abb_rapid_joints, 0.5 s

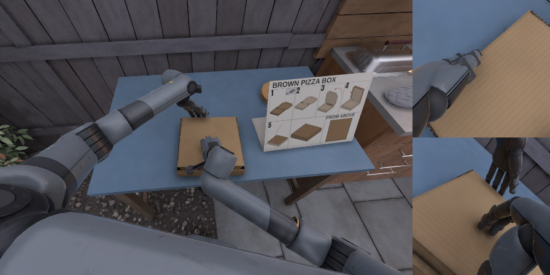R joints 16 17 -64 103 -11 -68 55, 446 76 875, 6 3 -100, 93 35 7, 80, tips 17 -1 123, 28 93 125, 6 97 125, -13 40 66. L joints 40 33 -42 71 66 -78 35, 581 153 875, -61 -29 -74, -79 9 61, 28, tips 58 -103 74, 33 -142 98, 6 -153 101, -22 -144 97. Torso joints 761. Base. Head 12 56. Camera 118 14 1503, 55 11 -83, 20 -98 0
T_ROB_R: MoveAbsJ [15.9,17.4,-64.4,103.4,-11.0,-67.6,55.2], vmax, fine, tool0;
T_ROB_R: g_MoveTo 79.6;
T_ROB_R: Set_thumb [17.1,-1.1,123.4];
T_ROB_R: Set_index [27.8,93.1,124.8];
T_ROB_R: Set_middle [5.6,97.0,124.6];
T_ROB_R: Set_ring [-13.1,40.3,66.4];
T_ROB_L: MoveAbsJ [40.3,33.3,-41.6,71.4,65.5,-78.4,35.4], vmax, fine, tool0;
T_ROB_L: g_MoveTo 27.7;
T_ROB_L: Set_thumb [57.7,-103.1,73.9];
T_ROB_L: Set_index [33.2,-141.5,97.6];
T_ROB_L: Set_middle [5.6,-153.0,101.0];
T_ROB_L: Set_ring [-21.9,-144.3,97.1];
Set_torso [760.7];
Set_base [0.0,0.0,0.0];
Set_head [11.6,56.1];

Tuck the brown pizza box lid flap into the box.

T_ROB_R: MoveAbsJ [18.7,14.9,-62.4,101.5,-2.1,-73.5,51.0], vmax, fine, tool0;
T_ROB_R: g_MoveTo 73.7;
T_ROB_R: Set_thumb [17.0,0.7,123.4];
T_ROB_R: Set_index [27.8,94.1,124.8];
T_ROB_R: Set_middle [5.6,88.7,125.7];
T_ROB_R: Set_ring [-13.3,41.1,66.5];
T_ROB_L: MoveAbsJ [40.3,33.2,-41.7,71.4,65.8,-78.5,35.0], vmax, fine, tool0;
T_ROB_L: g_MoveTo 27.1;
T_ROB_L: Set_index [33.0,-141.1,98.9];
T_ROB_L: Set_middle [5.6,-152.4,101.4];
T_ROB_L: Set_ring [-22.1,-144.1,97.2];
Set_base [-0.1,0.0,0.0];
